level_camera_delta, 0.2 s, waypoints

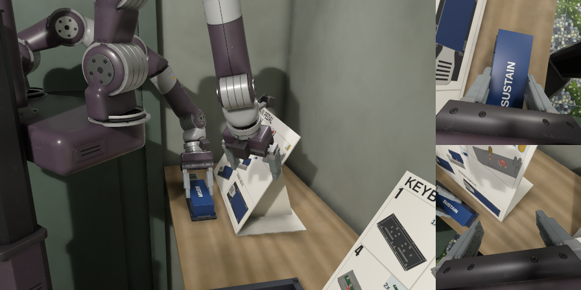R 90 315 767, 24 87 43, 86 1 -51, 94. L -50 480 961, 11 87 -48, -98 1 -21, 57. Base. Camera 522, 0 32 95, 100 -1 0

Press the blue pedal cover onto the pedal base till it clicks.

R500500500500500500500 L499499501501500500515 B500500500
